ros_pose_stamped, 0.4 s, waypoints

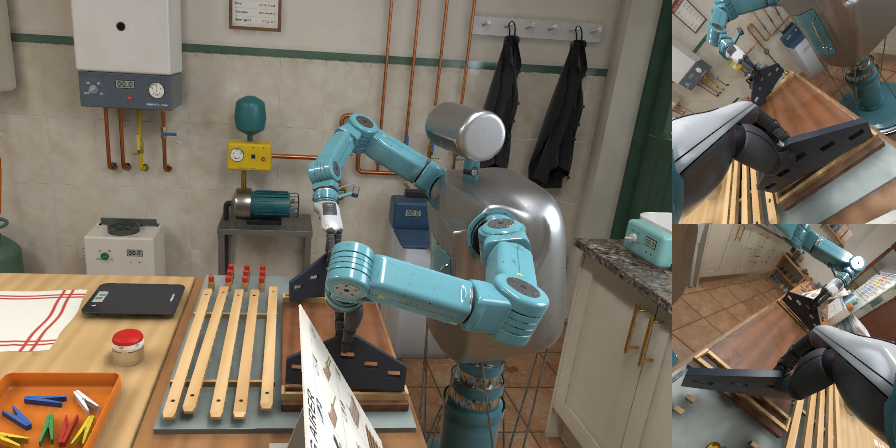R 436 42 1011, -1 4 -100, -5 100 4, 2, tips 8 36 124, 21 50 124, 8 56 126. L 433 439 1003, -2 -5 -100, -3 100 -4, 4, tips 13 -37 123, 21 -55 124, 5 -57 125. Base. Camera 542 1322 1516, -8 -95 -31, -100 7 6
right_pose: {position: {x: 0.4358, y: 0.0415, z: 1.0111}, orientation: {x: 0.026, y: -0.999, z: -0.021, w: 0.002}}
right_gripper: {position: 0.0024}
right_thumb: {thumb_x: 0.0080, thumb_y: 0.0355, thumb_z: 0.1235}
right_index: {index_x: 0.0205, index_y: 0.0500, index_z: 0.1235}
right_middle: {middle_x: 0.0084, middle_y: 0.0558, middle_z: 0.1256}
left_pose: {position: {x: 0.4331, y: 0.4394, z: 1.0034}, orientation: {x: 0.015, y: -1.000, z: 0.022, w: 0.011}}
left_gripper: {position: 0.0036}
left_thumb: {thumb_x: 0.0128, thumb_y: -0.0372, thumb_z: 0.1231}
left_index: {index_x: 0.0211, index_y: -0.0548, index_z: 0.1244}
left_middle: {middle_x: 0.0052, middle_y: -0.0568, middle_z: 0.1250}
base: {forward: 0.0000, left: 0.0000, turn_left: 0.000}

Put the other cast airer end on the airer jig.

right_pose: {position: {x: 0.4353, y: 0.0413, z: 1.0127}, orientation: {x: 0.026, y: -0.999, z: -0.021, w: 0.002}}
right_gripper: {position: 0.0000}
right_thumb: {thumb_x: 0.0230, thumb_y: 0.0735, thumb_z: 0.1045}
right_index: {index_x: 0.0195, index_y: 0.0329, index_z: 0.1145}
right_middle: {middle_x: 0.0049, middle_y: 0.0387, middle_z: 0.1164}
left_pose: {position: {x: 0.4323, y: 0.4401, z: 1.0025}, orientation: {x: 0.056, y: -0.998, z: 0.032, w: 0.018}}
left_gripper: {position: 0.0000}
left_thumb: {thumb_x: 0.0185, thumb_y: -0.0722, thumb_z: 0.1042}
left_index: {index_x: 0.0189, index_y: -0.0328, index_z: 0.1130}
left_middle: {middle_x: 0.0050, middle_y: -0.0434, middle_z: 0.1182}
